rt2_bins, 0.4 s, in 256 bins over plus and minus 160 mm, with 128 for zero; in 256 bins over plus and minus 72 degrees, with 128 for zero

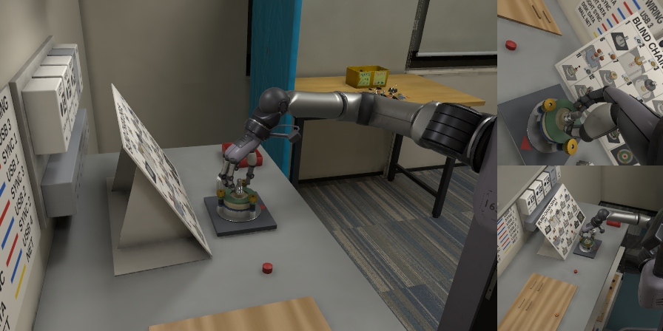R 401 -450 88, 0 0 -100, 100 -1 0, 30, tips 13 18 104, 20 61 105, 6 61 105, -8 34 56. Base. Camera 872 263 546, -51 -74 -43, -83 56 4

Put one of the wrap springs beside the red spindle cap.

0 129 128 128 128 128 128 175 128 131 128 128 125 128 128 125 128 128 128 128 128 128 128
